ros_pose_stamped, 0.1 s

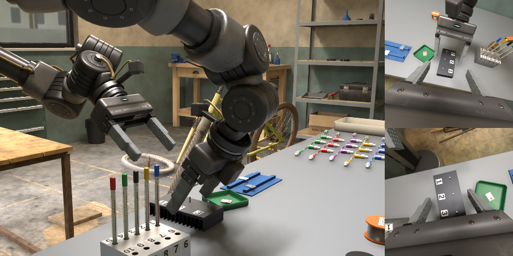R 574 -234 40, -31 45 -84, 82 57 0, 87. L 522 -160 117, 45 -64 -62, -82 -58 0, 87. Camera 346 -905 303, 32 93 -19, 95 -32 0
right_pose: {position: {x: 0.5735, y: -0.2341, z: 0.0403}, orientation: {x: -0.445, y: -0.850, z: -0.130, w: 0.251}}
right_gripper: {position: 0.0869}
left_pose: {position: {x: 0.5222, y: -0.1605, z: 0.1173}, orientation: {x: 0.799, y: -0.414, z: 0.387, w: 0.202}}
left_gripper: {position: 0.0868}

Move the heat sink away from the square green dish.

right_pose: {position: {x: 0.5737, y: -0.2341, z: 0.0269}, orientation: {x: -0.445, y: -0.850, z: -0.131, w: 0.251}}
right_gripper: {position: 0.0509}
